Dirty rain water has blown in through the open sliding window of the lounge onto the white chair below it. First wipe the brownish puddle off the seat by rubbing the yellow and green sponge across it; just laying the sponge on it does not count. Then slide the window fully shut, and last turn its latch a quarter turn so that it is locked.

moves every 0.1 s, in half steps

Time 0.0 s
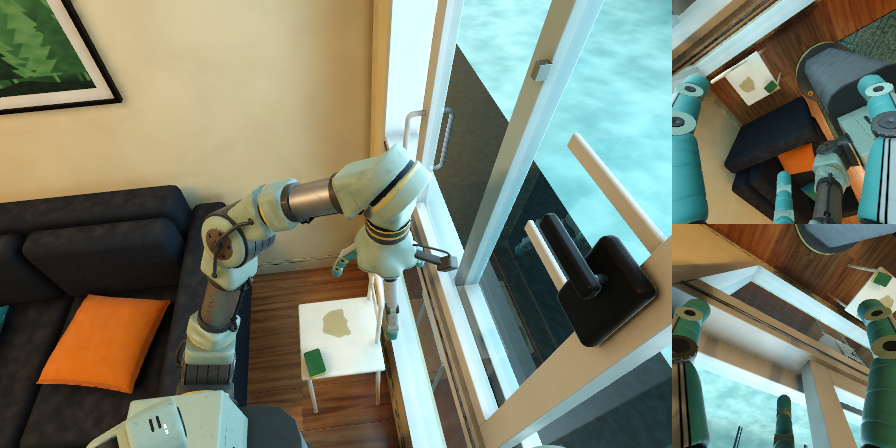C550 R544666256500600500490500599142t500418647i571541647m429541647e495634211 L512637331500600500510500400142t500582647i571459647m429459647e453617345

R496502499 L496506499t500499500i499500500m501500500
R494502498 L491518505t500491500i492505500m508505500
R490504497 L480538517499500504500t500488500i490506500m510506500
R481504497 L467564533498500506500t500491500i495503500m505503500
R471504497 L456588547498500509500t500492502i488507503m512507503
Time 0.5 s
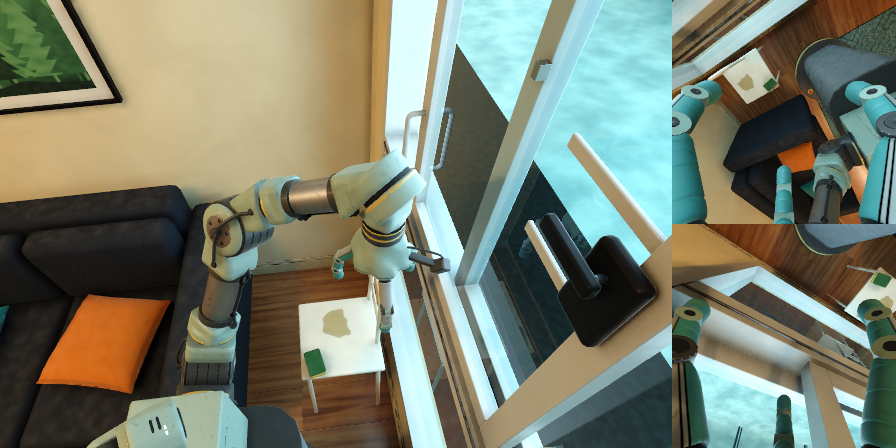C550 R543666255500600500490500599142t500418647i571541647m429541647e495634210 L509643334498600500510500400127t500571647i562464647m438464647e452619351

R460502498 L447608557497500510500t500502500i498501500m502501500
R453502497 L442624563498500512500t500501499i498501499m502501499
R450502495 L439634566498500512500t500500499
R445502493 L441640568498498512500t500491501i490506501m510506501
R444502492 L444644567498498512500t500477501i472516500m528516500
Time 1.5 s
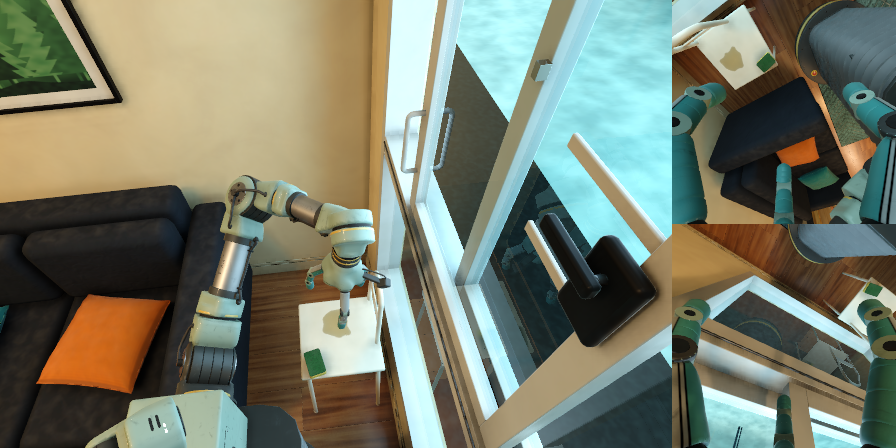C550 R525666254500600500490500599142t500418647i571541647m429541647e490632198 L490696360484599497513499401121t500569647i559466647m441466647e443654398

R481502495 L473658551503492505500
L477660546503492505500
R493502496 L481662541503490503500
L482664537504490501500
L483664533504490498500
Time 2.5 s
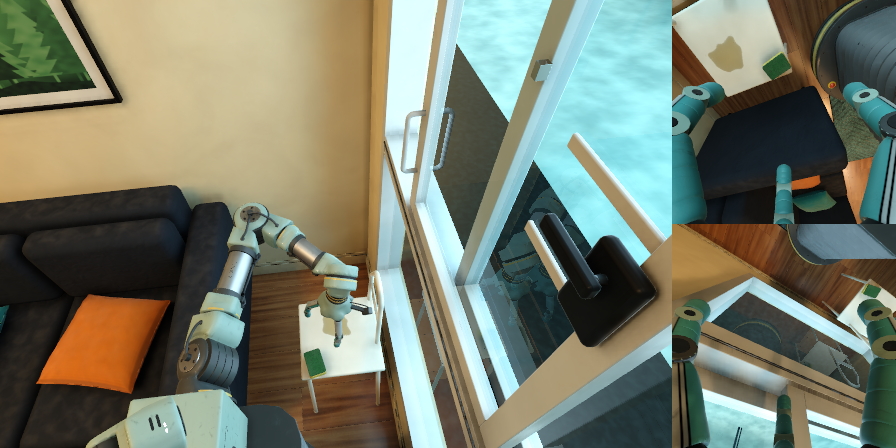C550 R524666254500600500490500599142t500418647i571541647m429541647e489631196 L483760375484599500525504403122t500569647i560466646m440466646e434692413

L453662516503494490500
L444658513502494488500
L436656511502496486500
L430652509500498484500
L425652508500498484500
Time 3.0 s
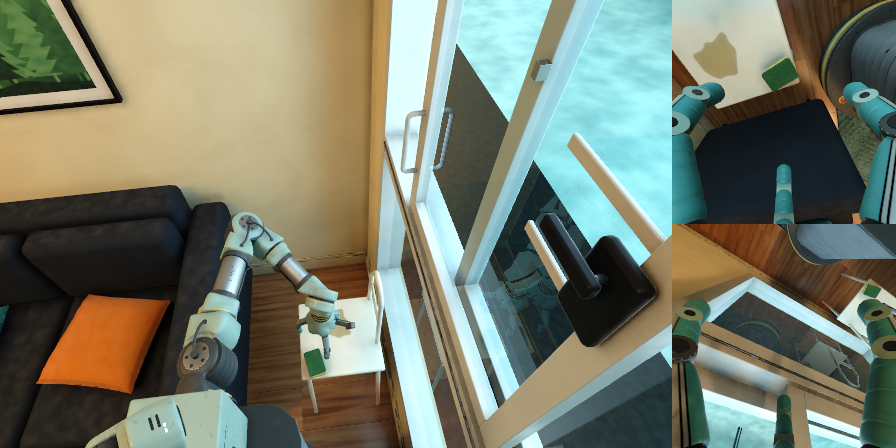C550 R524666254500600500490500599142t500418647i571541647m429541647e489631196 L472791378492600501528503404122t500569647i560466646m440466646e426702414

L424650507499500486500
L430644506497500487500
L439636504498500490500e512534495
L456616500499500492500e519540495
L471596497499498494500e519542495
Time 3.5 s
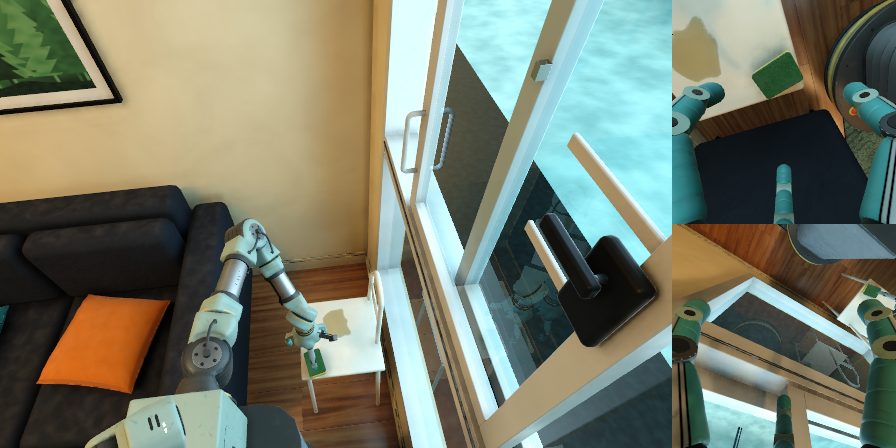C550 R524666254500600500490500599142t500418647i571541647m429541647e489631196 L461817379499600500529501404122t500569647i560466646m440466646e426708413

L483568496e517532496
L490538497
hold
L497506497
hold
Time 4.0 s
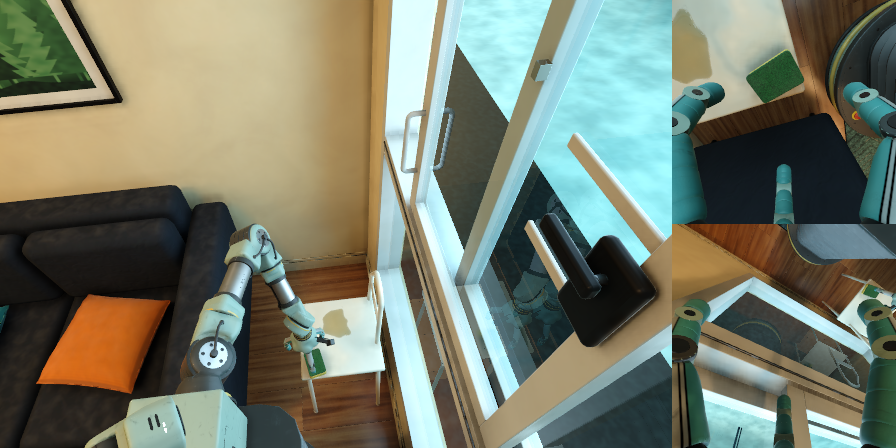C550 R524666254500600500490500599142t500418647i571541647m429541647e490631196 L459824379500600500530500405122t500569647i560466646m440466646e428713413

hold
hold
hold
R495504496
R494504495
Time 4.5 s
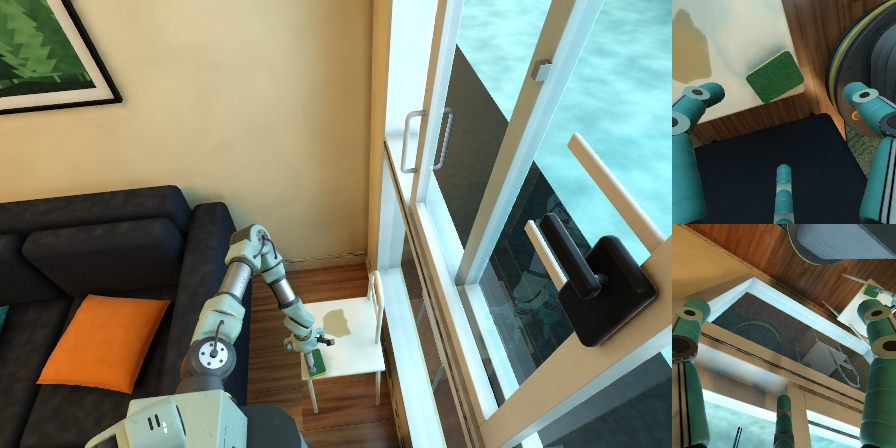C550 R524666254500600500490500599142t500418647i571541647m429541647e490631196 L459824379500600500530500405122t500569647i560466646m440466646e428713413

hold
hold
hold
R497504497 L498504499
R497512497e499510507 L498512499e499508502
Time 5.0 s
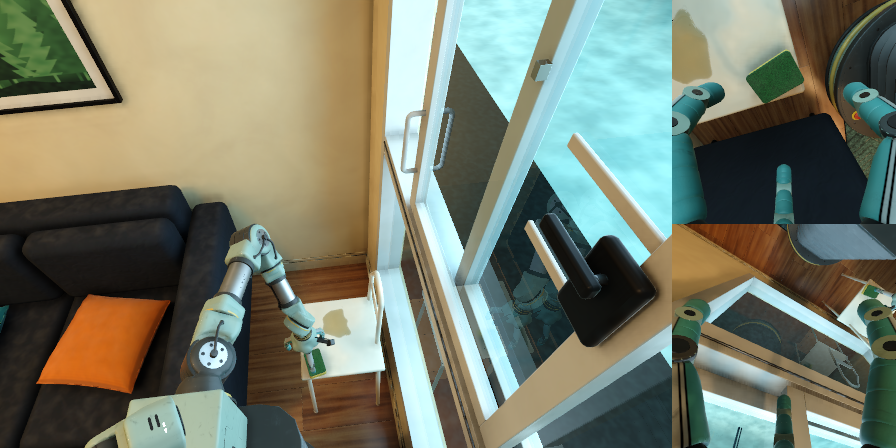C550 R523666253500600500490500599142t500418647i571541647m429541647e489631196 L459824379500600500530500405122t500569647i560466646m440466646e428713413

R497528497e499526507 L497528497e499522502
R497548497e501544506 L498546499e500542500
R497564497e503556503 L500562497e503554500
R497572497e504560501 L498570499e504560498
R497566497e502558501 L498566499e503558500
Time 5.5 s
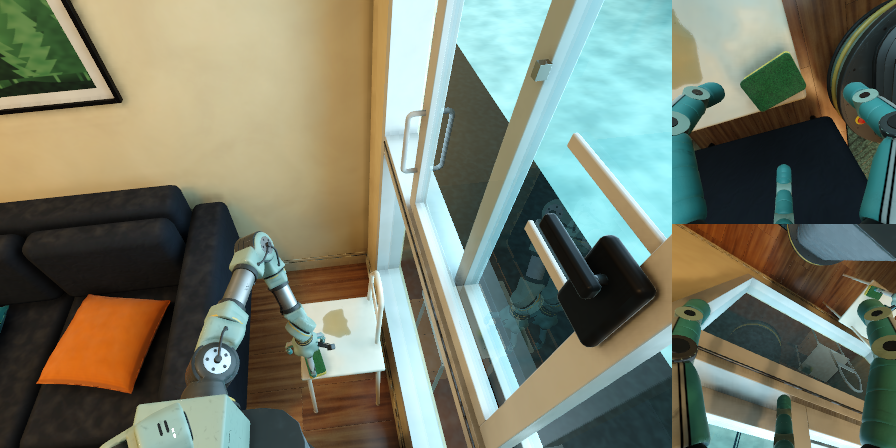C550 R523675254500600500490500599142t500418647i571541647m429541647e490640195 L459832378500600500530500405122t500569647i560466646m440466646e429721412

R498560496e499554504 L498560499e497554500
R497552497e495550509 L498550499e493548502
R497538497e493540512 L498536499e487540503
hold
hold
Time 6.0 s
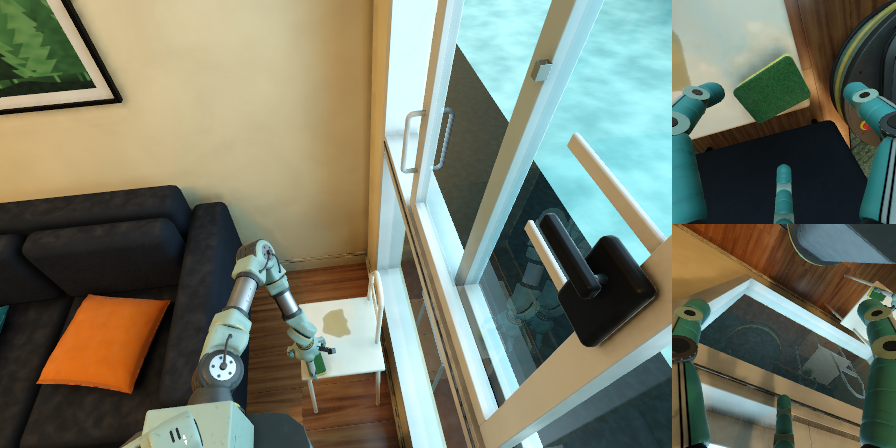C550 R523684254500600500490500599142t500418647i571541647m429541647e490649196 L459841379500600500530500405122t500569647i560466646m440466646e428730413

hold
hold
hold
L507534498t500494500i496502500m504502500
L516564500t500493500i495503500m505503500
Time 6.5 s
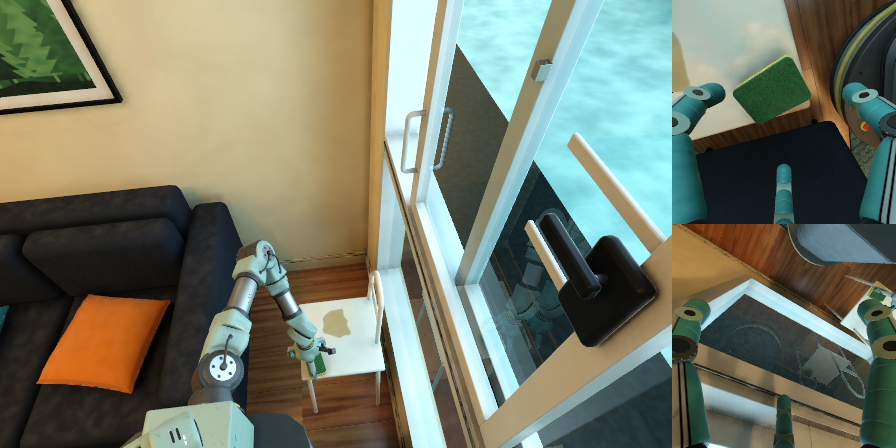C550 R523684253500600500490500599142t500418647i571541647m429541647e490649196 L459843379500600500530500405118t500566647i558466646m442466646e429731413

L521588500500498500500i495503500
L521592500i495503500m505503500
L517586498i495503500m505503500
L511576499i495503500m505503500
L504552498t500498499i495503500m505503500
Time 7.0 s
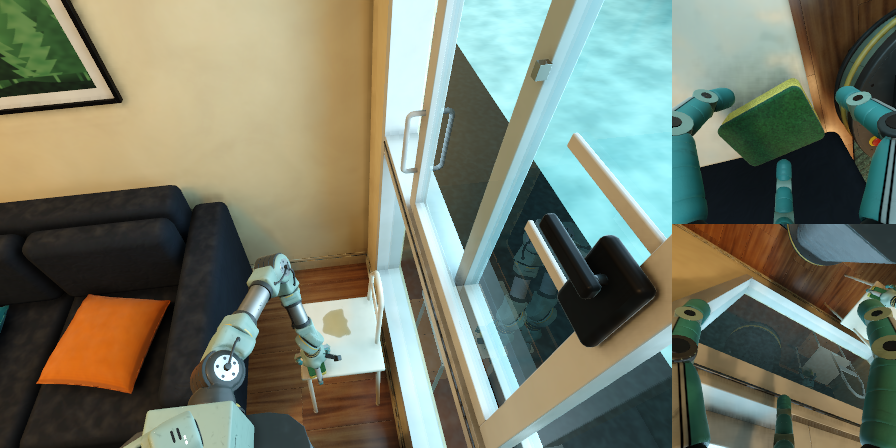C550 R523684254500600500490500599142t500418647i571541647m429541647e490649196 L463860379500600500531500405104t500562647i551471646m449471646e439742409

Lt500497499i495503500m505503500
Lt500496500i495503500m505503500
L500504500t500496500i495503500m505503500
Lt500496500i495503500m505503500e507494501
Lt500496500i495503500m505503500
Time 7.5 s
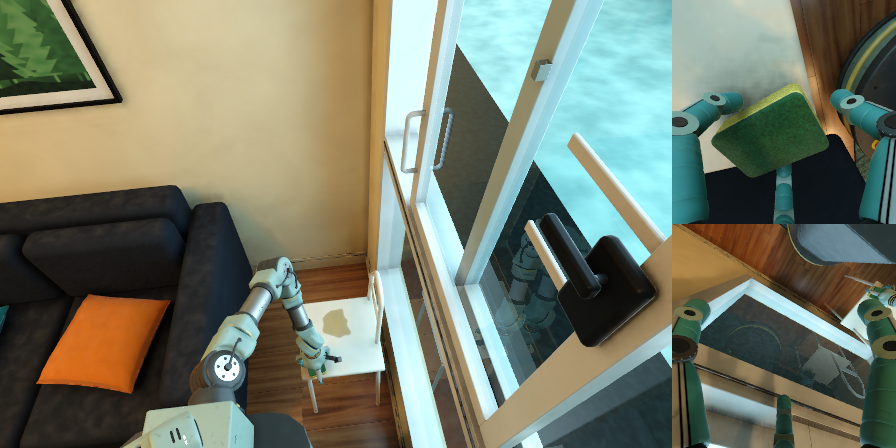C550 R523684253500600500490500599142t500418647i571541647m429541647e490649196 L463862379500600500531500405089t500556646i544475646m456475646e440744408

Lt500496500i495503500m505503500
Lt500496500i496503500m504503500
Lt500496500i496503500m504503500
Lt500495500i496502500m504502500
Lt500495500i500499500m501500500
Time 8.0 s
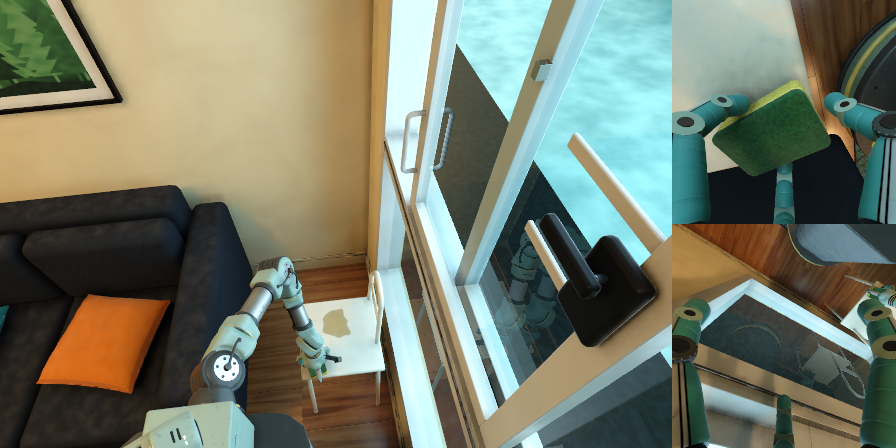C550 R523684254500600500490500599142t500418647i571541647m429541647e489650196 L463862379500600500531500405078t500551646i539478646m461478646e441744408

Lt500495500i500499500m500499500
Lt500495500
Lt500495500
Lt500495500
Lt500495500
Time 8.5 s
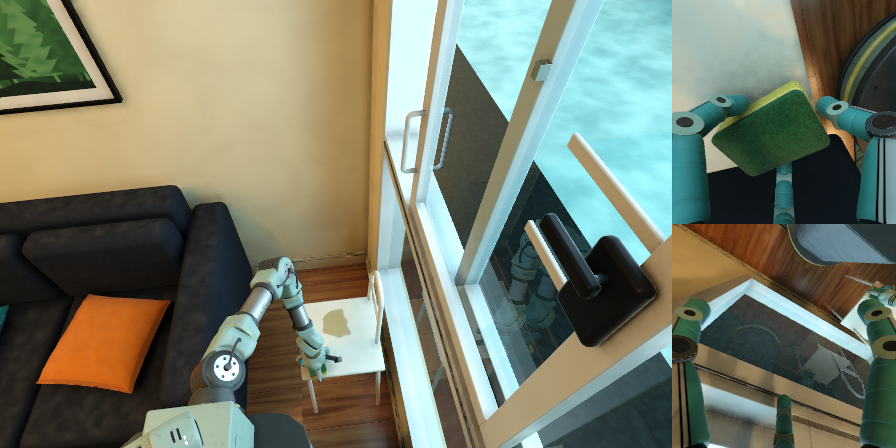C550 R523684254500600500490500599142t500418647i571541647m429541647e489650196 L463862379500600500531500405074t500543646i540477646m460477646e441744408

Lt500495500
Lt500495500
Lt500499500
Lt500493498i488507498m512507498
Lt500485496i477513494m522513494
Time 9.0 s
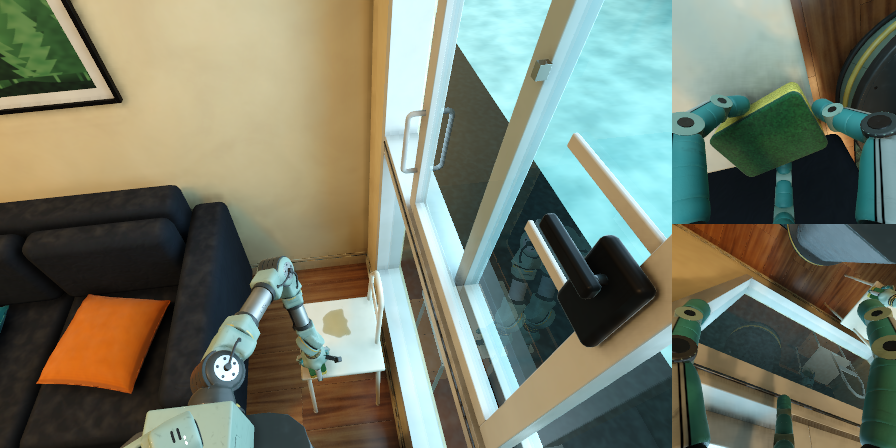C550 R523684254500600500490500599142t500418647i571541647m429541647e489650196 L463862379500600500531500405068t500538646i538478646m462478646e441744408

Lt500478493i471517490m529517490
Li473515491m527515491
hold
L500498500
L511478512i478515492m523514492
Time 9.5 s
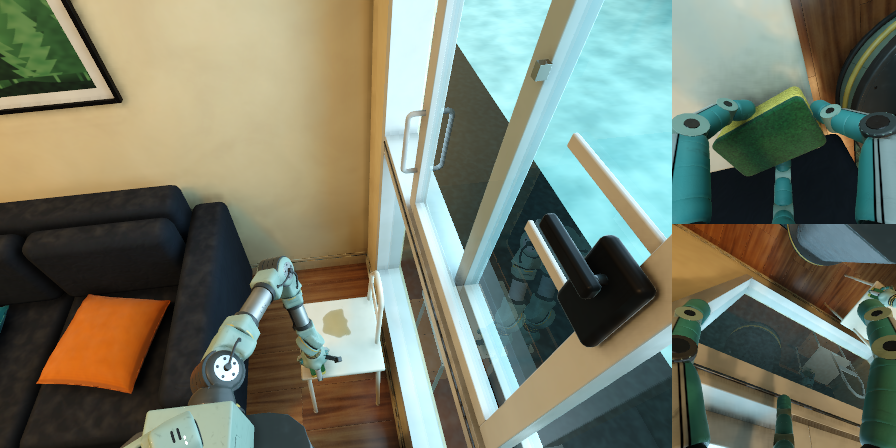C550 R523684254500600500490500599142t500418647i571541647m429541647e489650196 L463862379500600500531500405059t500536646i532480646m468480646e441744408

L527460527m521515492
L548456548500506500500
L564466564500512500500t500486495e498468509
L576482577500518500500t500492497i480508493m519507494e514480502
L584494583500520500500m518505494
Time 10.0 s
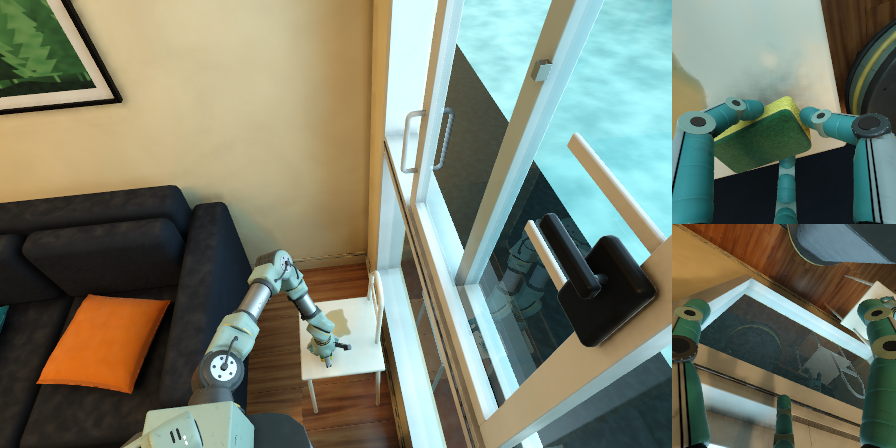C550 R523684254500600500490500599142t500418647i571541647m429541647e489650196 L474855390500600500525500403042t500525643i529487644m472488644e441738409

L587500586500522500500
L589502587501522498500i482506493
L589502587501522498500
L583504585501520498500
L573512572501518498500i485506494m515505495
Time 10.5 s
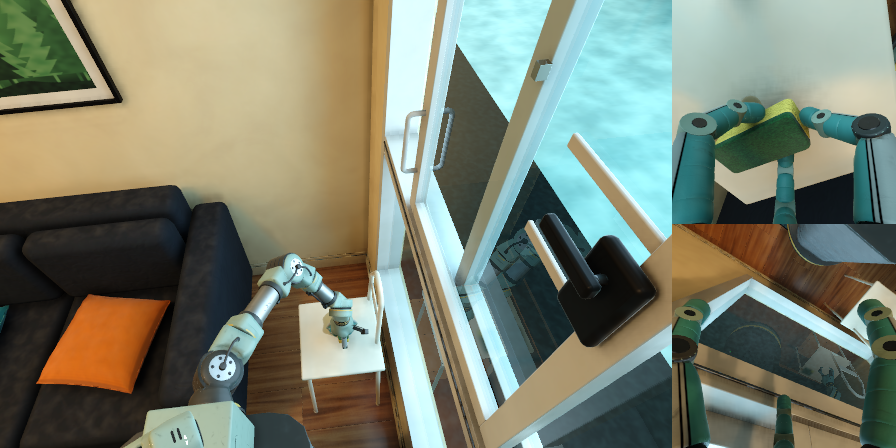C550 R523684254500600500490500599142t500418647i571541647m429541647e489650196 L491856407500600500511500401040t500525643i526486644m474487644e449740407

L558524556500514500500
L536540535500510500500
L519548518m513505495
L505538507i486507495
L502522501
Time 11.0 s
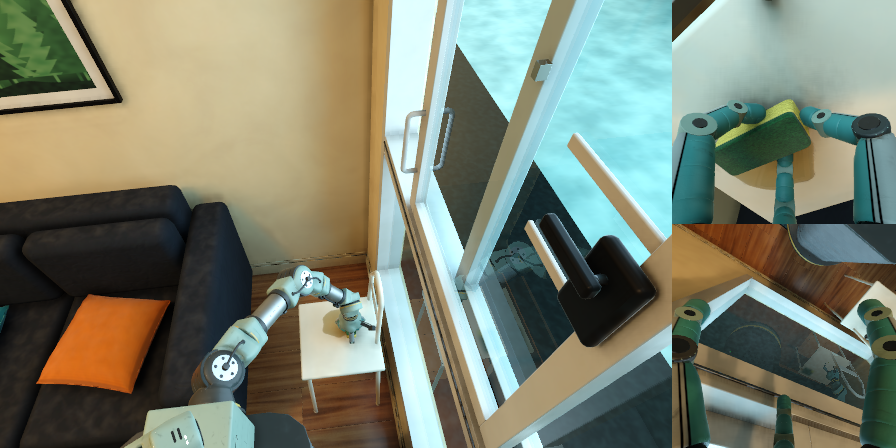C550 R523684254500600500490500599142t500418647i571541647m429541647e489650196 L497862413499600500506500400039t500525643i525487643m475487643e456748401

hold
Li487506495
Lt500492497
L498504499m511504496
L494504498i488506496
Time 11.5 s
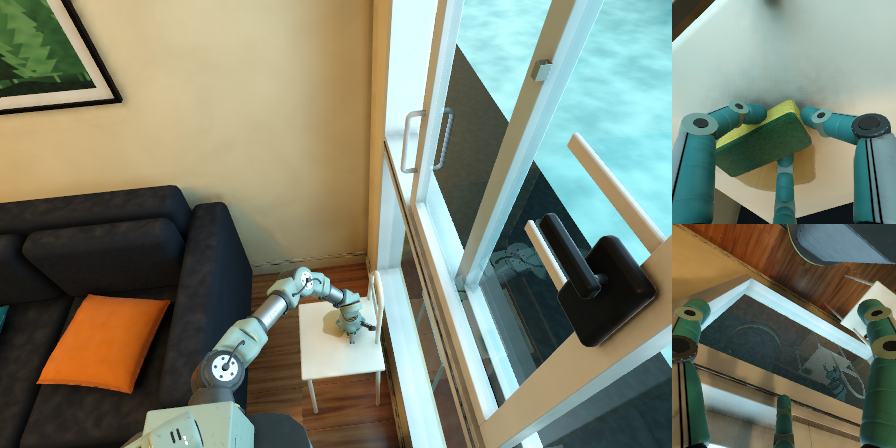C550 R523684253500600500490500599142t500418647i571541647m429541647e489650196 L497863413500600500506500400038t500526643i524487643m476488643e456749401

L474504497
L451506496i489507496m511505496
L429506495
L416506495500500500500i487506495m509506497
R497502497 L410506495
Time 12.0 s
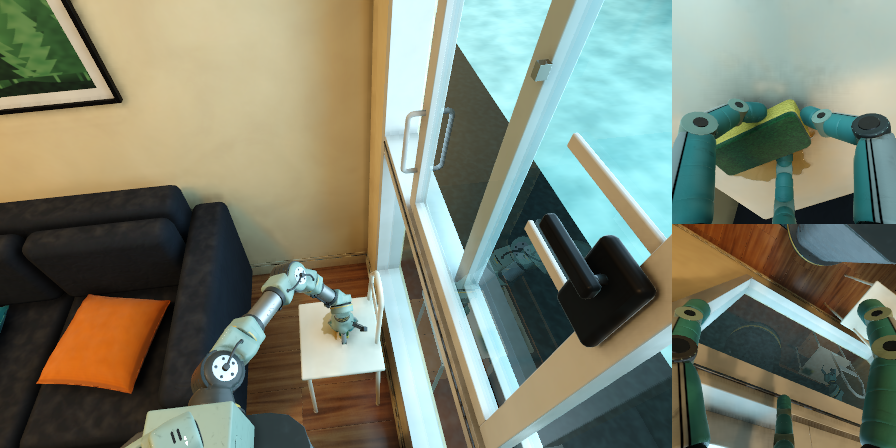C550 R523684253500600500490500599142t500418647i571541647m429541647e489650196 L488863413501600501505501400038t500526643i526488643m477487643e451746404

L409506494
L410506492
L409506494
L410506498
L413506508m509506497
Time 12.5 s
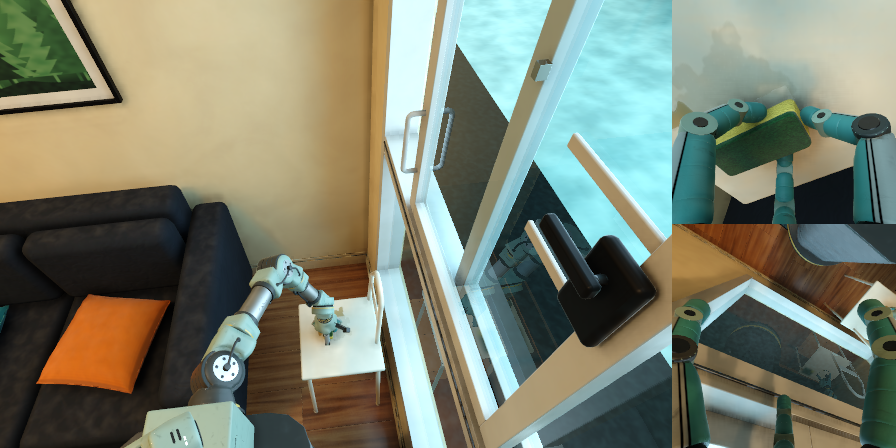C550 R523684253500600500490500599142t500418647i571541647m429541647e489650196 L472863412501600501505501400038t500526643i526488643m477488643e441742408

L432506532
L455506557
L489506572
L519506574m509505497
L550506555i488505496
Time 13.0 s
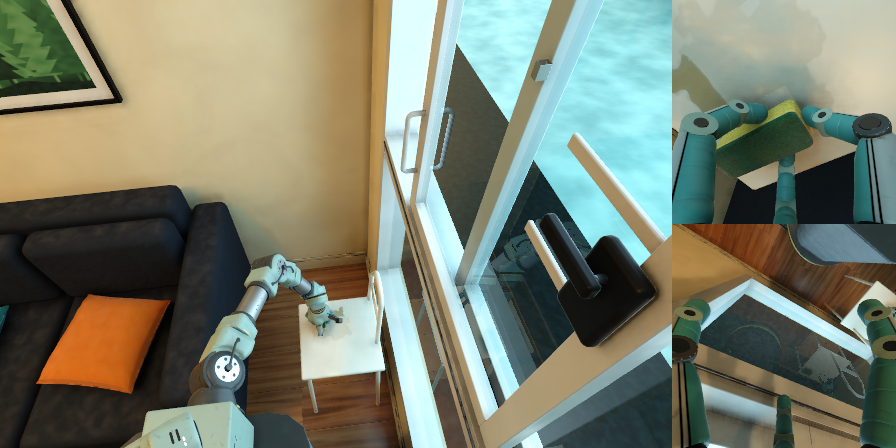C550 R523684253500600500490500599142t500418647i571541647m429541647e489650196 L467863423500600501506501400038t500526643i524488643m475489643e437743409

L571506533i489506496
L588506516
L596504507i491507496m512504496
L600506503
L598504501
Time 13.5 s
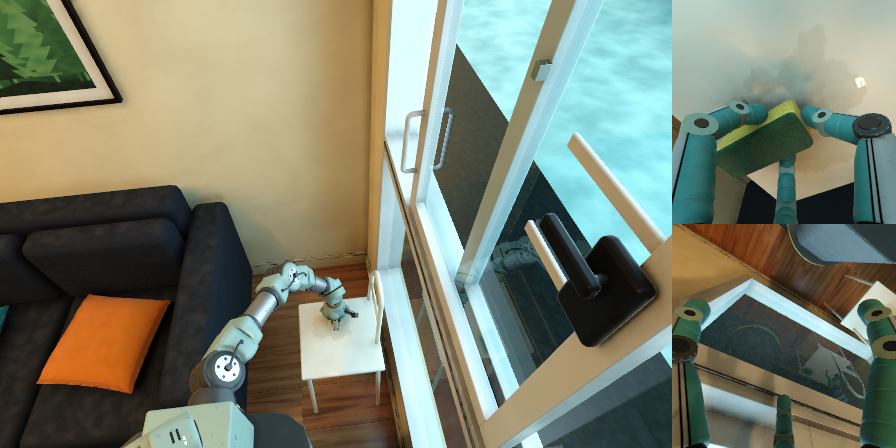C550 R523684253500600500490500599142t500418647i571541647m429541647e490650196 L483863427500600500506500400038t500526643i524488643m474489643e446749405

L594506500i491507496
L587506499
L562506497i491508496
L537504497
hold
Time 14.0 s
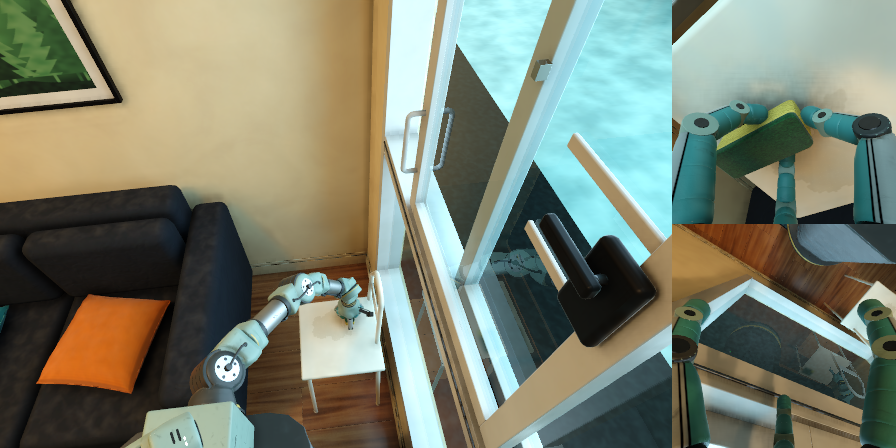C550 R523684253500600500490500599142t500418647i571541647m429541647e489650196 L496863427500600500506500400038t500526643i524488643m475489643e456755398

Li492508497
hold
hold
L491478482t500482494i483512493m519509494
L480456465
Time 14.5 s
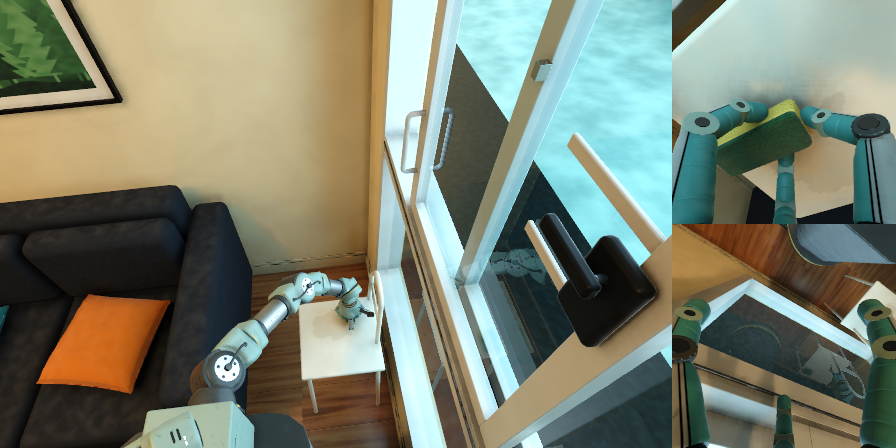C550 R523684253500600500490500599142t500418647i571541647m429541647e489650196 L496862426500600500505500400037t500525644i526489644m476488644e456754398

L462446439500496500500i482511492m518510493
L446452418498492499500i480512491m517512492
L434470401498488499500
L429484391498484499500
L426494386500482500500
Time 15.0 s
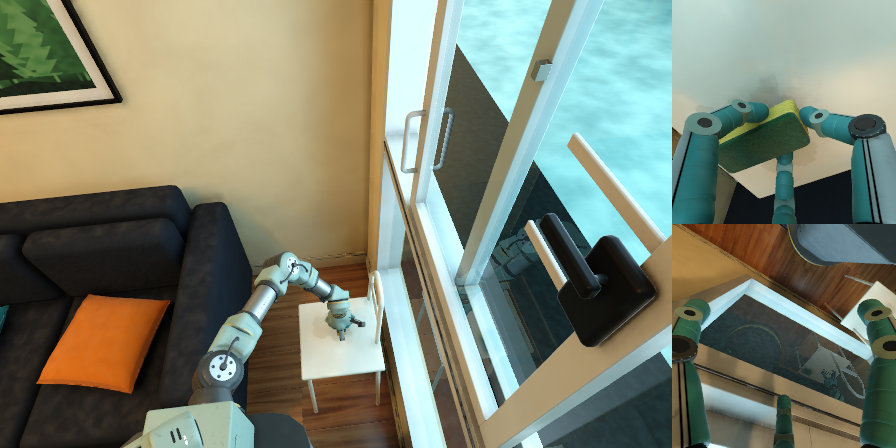C550 R523684253500600500490500599142t500418647i571541647m429541647e489650196 L486855410500600501511501401035t500524644i524489644m477488644e446739408

L424500385500480500500
L424500385500480500500
L424502385498480499500t500483493i482511491m515513492
L426500386498480499500
L428502390498482499500
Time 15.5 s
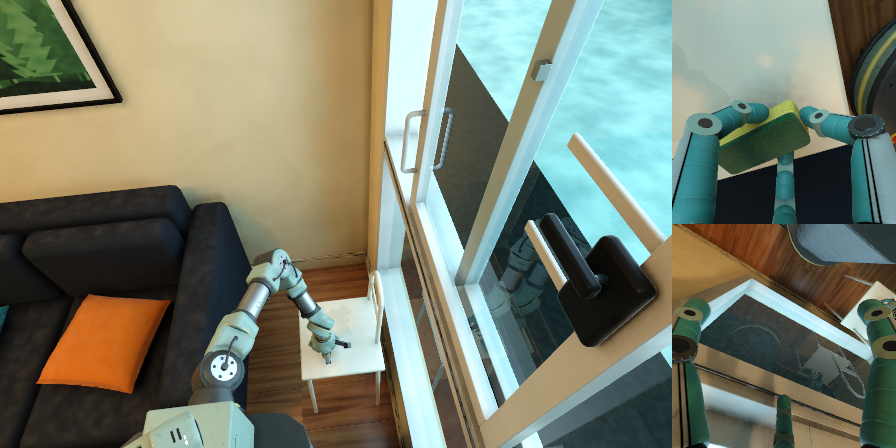C550 R523684253500600500490500599142t500418647i571541647m429541647e489650196 L471855388500600500524500403035t500525645i524489644m477489644e439738410

L439512402500484500500
L452524421500486500500
L474538447
L490546471
L501538490
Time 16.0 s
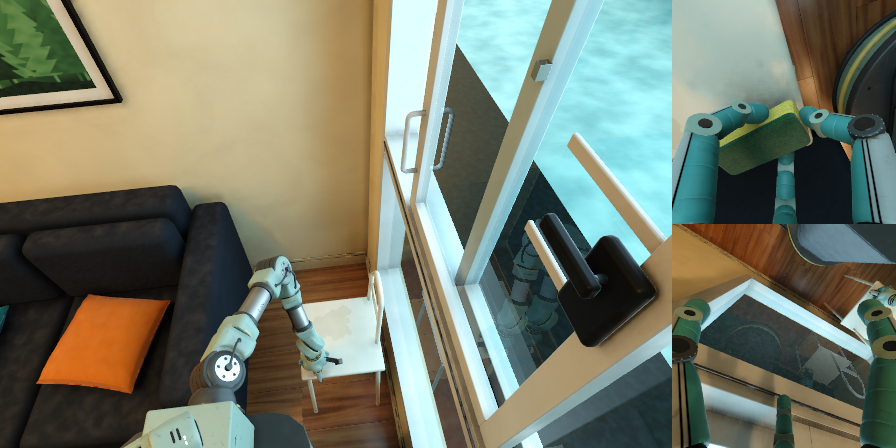C550 R523684253500600500490500599142t500418647i571541647m429541647e489650196 L464860376500600500531500405035t500524645i523489644m477489644e440744408

L503524497
hold
Li483513491
hold
hold
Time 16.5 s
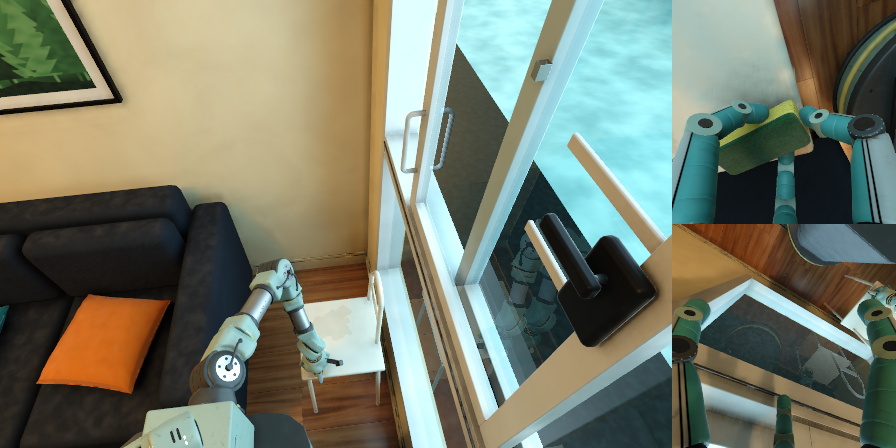C550 R523684253500600500490500599142t500418647i571541647m429541647e489650196 L464862376500600500531500405035t500524645i524489644m477489644e441746407

Lt500515501i508495500m492495500
Lt500519503i513492503m487493503
Lt500519503m487492503
Lt500519501i512491502m488491502
Lt500520500i513491501m488491501
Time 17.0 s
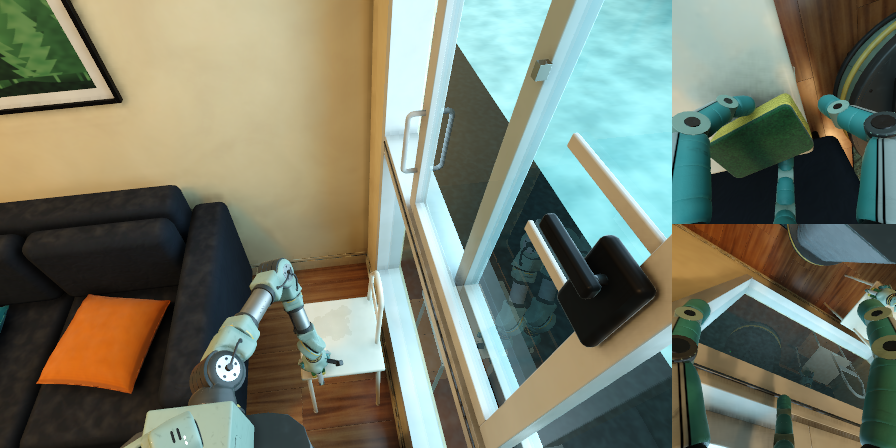C550 R523684253500600500490500599142t500418647i571541647m429541647e489650196 L464862376500600500531500405072t500548648i537480647m463481647e441746407

Lt500520499i513491501m488491501
L498502499t500514499i513492500m487491500
Lt500510499i513492499m487491499
Lt500507500i512493499m488492499
Lt500506500i509494499m491494499
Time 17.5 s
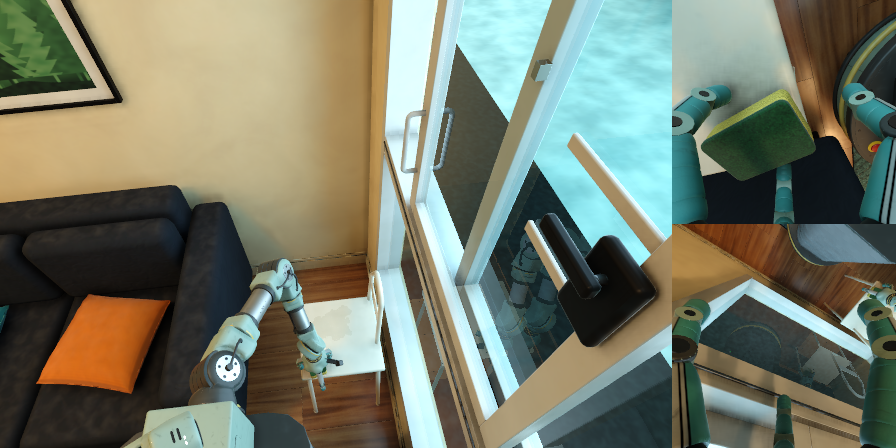C550 R523684253500600500490500599142t500418647i571541647m429541647e489650196 L464862376500600500531500405117t500569647i557468647m444468647e441746407

hold
Lt500501500
Lt500499500
Lt500498500
L498496499498498499500t500492500i496502500m504502500
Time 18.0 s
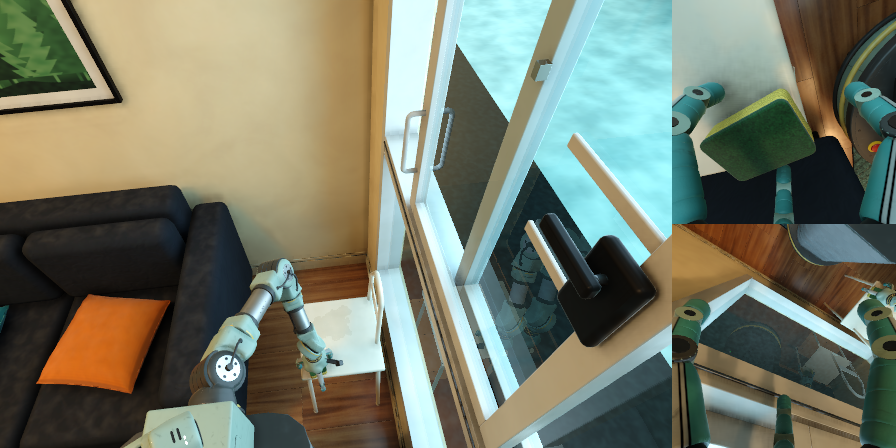C550 R523684253500600500490500599142t500418647i571541647m429541647e489650196 L464862376500600500531500405122t500570647i560466647m441466647e441746407

L493466499493492499500t500487500i490506500m510506500
L486434501484486500500i490506500m510506500
L485412503476478501500t500492500i490506500m510506500
L486410504472474500500t500496500i490506500m510506500
L491420505470472501500t500497500i489506500m510506500
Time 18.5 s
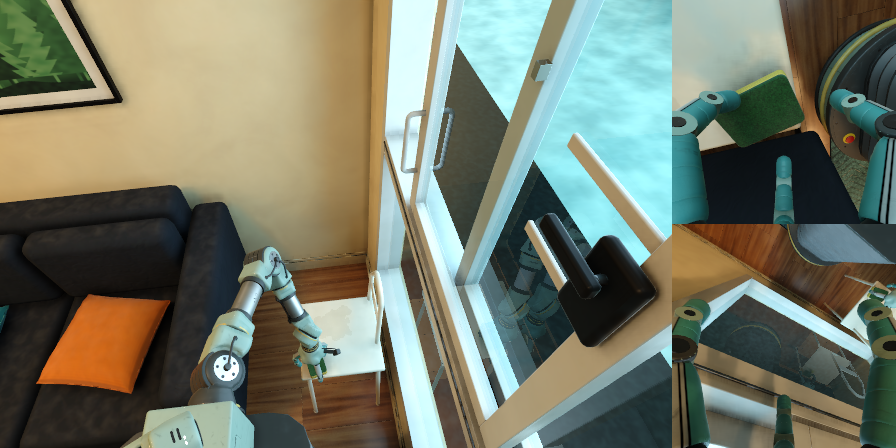C550 R523684253500600500490500599142t500418647i571541647m429541647e489650196 L462849376501599488542489410091t500556647i545474647m455474647e432737411

L493432505470472501500t500495500i489506500m510506500
L496440505472470500500t500492500i490506500m510506500
L498446506472470500500t500491500i496502500m504503500
L499450507473470501500t500490500i496502500m504503500
L499452507473470501500t500496500i499501500m501501500
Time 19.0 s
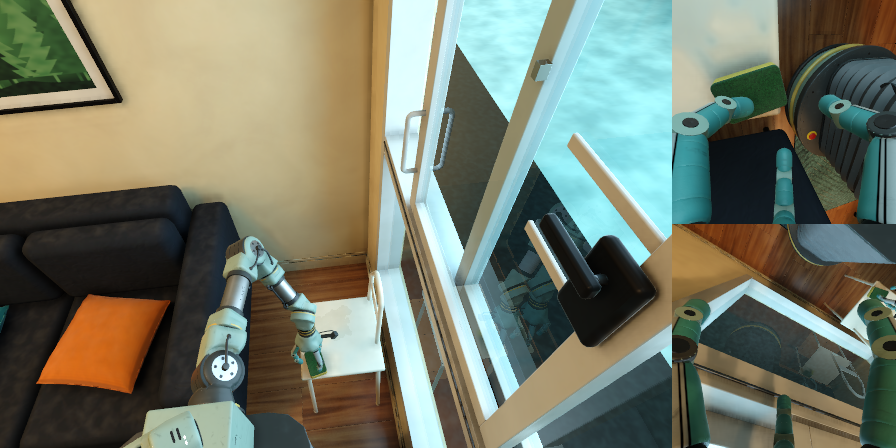C550 R523684253500600500490500599142t500418647i571541647m429541647e489650196 L462838377504595470558473423068t500544647i535480647m465480647e421727413

L501452506473470498500t500495499i490506498m510505498
L501452506473468498500t500497500i498501500m502501500
L502454507473466498500t500495500
L502452510471464497500t500494499i496502499m505503499
L504444511470460496500t500497500i502499500m498499500
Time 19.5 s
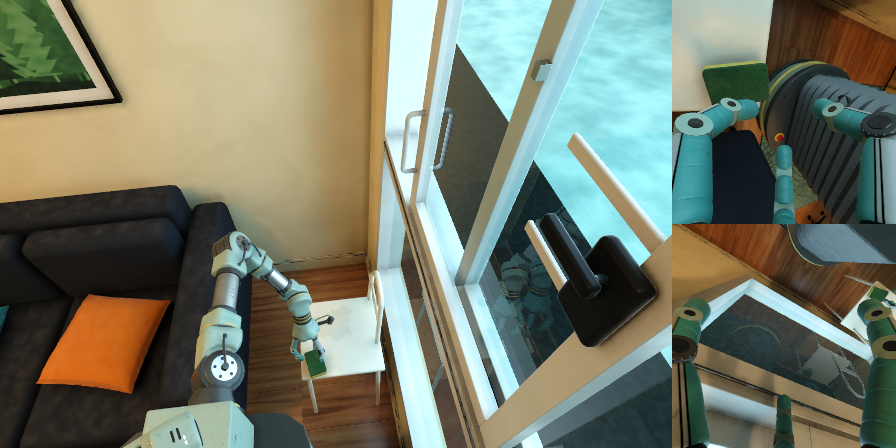C550 R523684253500600500490500599142t500418647i571541647m429541647e489650196 L462828378514588455573460444055t500538646i530483646m470483646e413722413

Re501498508 L505434512468456494500t500499500e434472492
L509414518465450492500m496498501e417470488
L513394522463444488500e397470479
L518374528462440484500e382472469
L524362531461436478500e376472461
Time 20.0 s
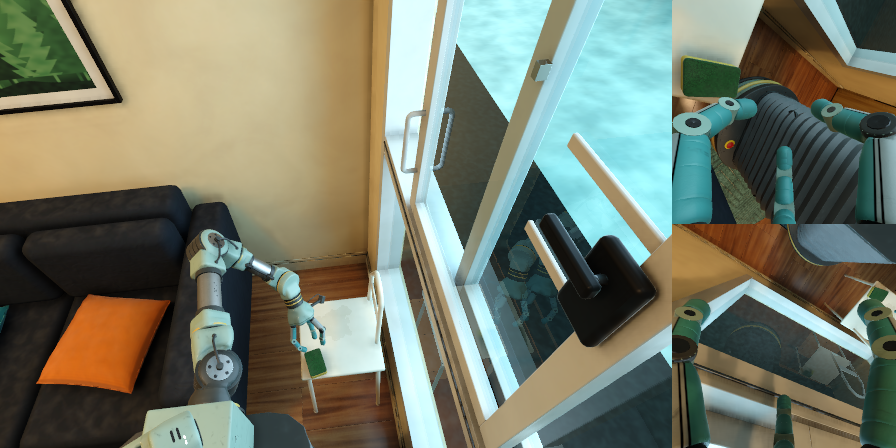C550 R523684253500600500490500599142t500418647i571541647m429541647e490650196 L466809383537575445583446483060t500538646i533481646m467481647e397716411

L532356537463438472500e377486454
L538354539464440468500e386494452
L542356543466444466500
L548358543464446465500
L552360544461450465500
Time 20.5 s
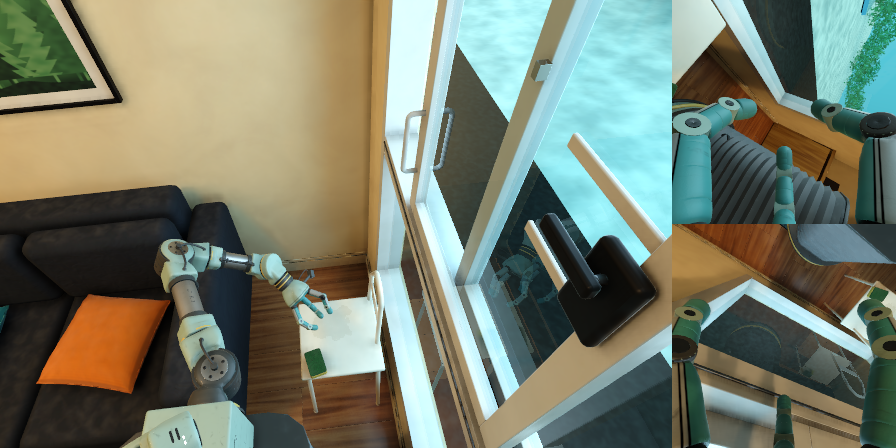C550 R523684253500600500490500599142t500418647i571541647m429541647e490650196 L475780391572550452567432528060t500538646i533481646m467481647e376715402

L558362546459452468500
L561364546455454470500
L564364545453454471500
L566364545449454473500
L568366544447456476500
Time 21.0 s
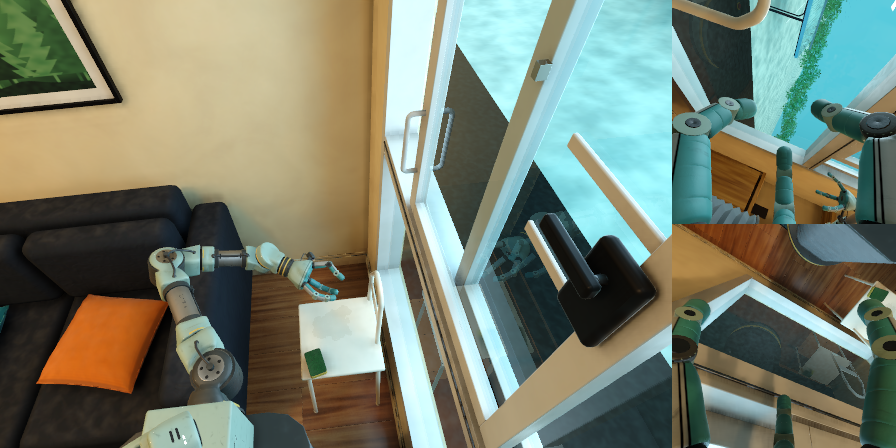C550 R523684253500600500490500599142t500418647i571541647m429541647e490650196 L486755400590525465542434563060t500538646i533481646m467481647e370719398

L571366543444456479500
L572366542444456482500
L570368541443456484500
L567372538443456487500
L563380534445458488500
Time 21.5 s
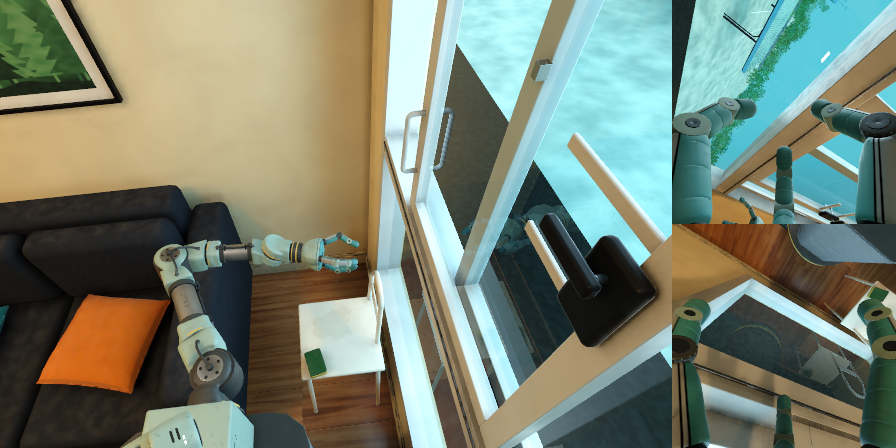C550 R523684253500600500490500599142t500418647i571541647m429541647e490650196 L502725410600503491509464593060t500538646i533481646m467481647e374719401

L557386532445460491500
L552396528451464493500
L545406524455468494500
L537424518464472496500
L528442513471478497500
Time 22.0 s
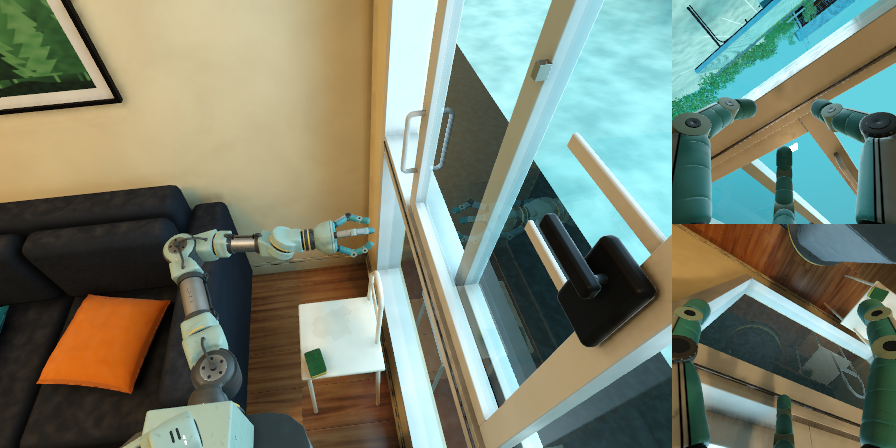C550 R523684253500600500490500599142t500418647i571541647m429541647e490650196 L511707416599500512488492599060t500538646i533481646m467481647e383713405

L515466507
hold
L500494500
hold
hold
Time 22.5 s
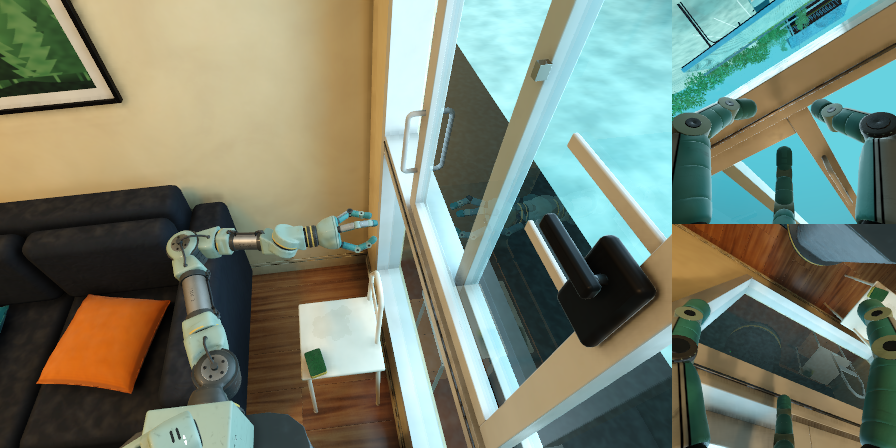C550 R523684253500600500490500599142t500418647i571541647m429541647e490650196 L514703417598500518482500598060t500538646i533481646m467481647e385711407

hold
hold
R497498497 L498498496
R497490497e498484506 L497490497e504488501
R497478497e498472506 L497478497e504476501
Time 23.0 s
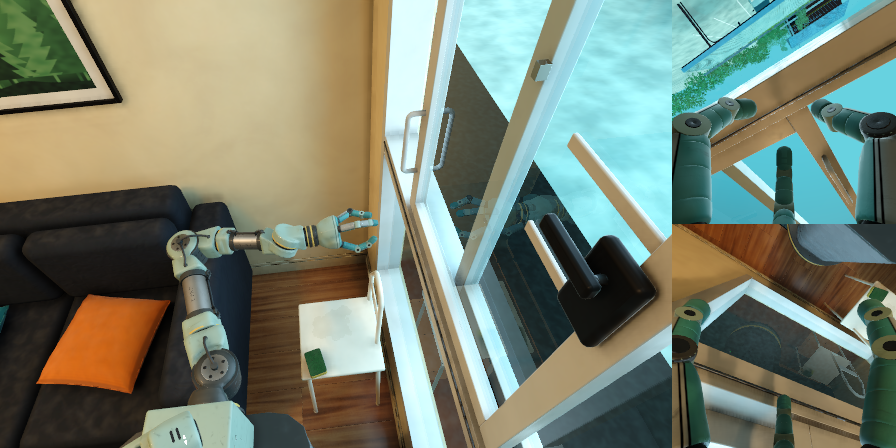C550 R523683253500600500490500599142t500418647i571541647m429541647e489649196 L514702417598500518482500598060t500538646i533481646m467481647e385711407

R497466497e499458504 L498464499e504462501
R497456497e499448504 L498454499e504448501
R497444497e498440506 L500444497e504438501
R497434497e494434510 L498434496e504428501
R497434497e495434512 L498432496e504430501
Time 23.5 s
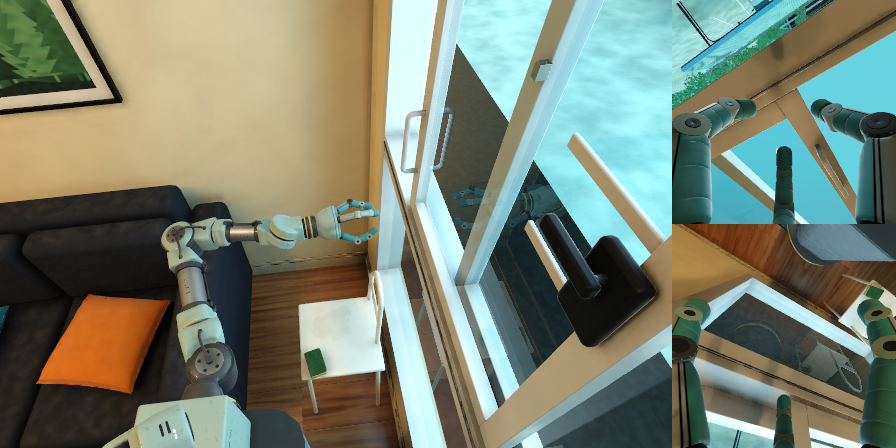C550 R523673253500600500490500599142t500418647i571541647m429541647e489640196 L514692417598500517483500598060t500538646i533481646m467481647e386702407

R497436497e495436512 L497434497e503430500
R497442497e498438509 L497438497e504436501
R497442497e498438509 L497442497e504436501
R497446497e501440506 L497446497e504440501
R497446497e501440506 L497444497e504440501
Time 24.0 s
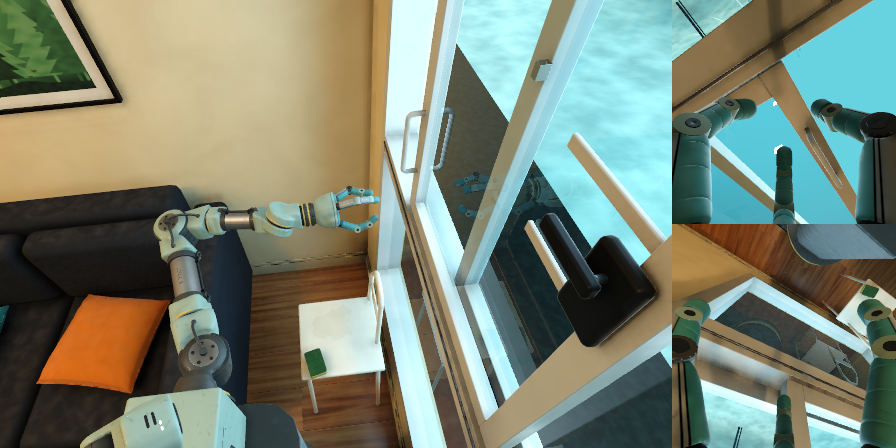C550 R523661254500600500490500599142t500418647i571541647m429541647e489628197 L514679417598500518482500598060t500538646i533481646m467481647e386690407

R498444496e499440507 L497442497e504438501
R498446496e498440506 L498444496e504438501
R498446496e498440506 L498446496e504440501
R497446497e499440507 L498446496e504438501
R497446497e501440506 L497446497e504440501
